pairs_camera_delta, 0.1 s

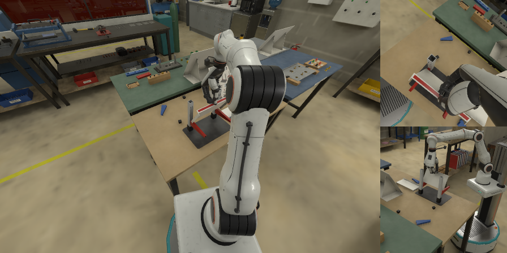R 140 -141 766, 30 90 31, -54 -11 84, 0, tips 23 62 174, 32 80 177, 10 78 176, -14 61 80, -31 59 72. Base. Head -11 49. Camera 756, 0 -65 -76

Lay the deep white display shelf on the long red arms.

position x=+1 y=+2 z=+1 rotation rx=+0.5 ry=-0.4 rz=+0.3 thumb thumb_x=+1 thumb_y=+24 thumb_z=-11 index index_x=-3 index_y=-18 index_z=-8 middle middle_x=-2 middle_y=-18 middle_z=-10 ring ring_x=+0 ring_y=+0 ring_z=+0 little little_x=+1 little_y=+0 little_z=+0 | base forward=+0 left=+0 turn_left=+0.0
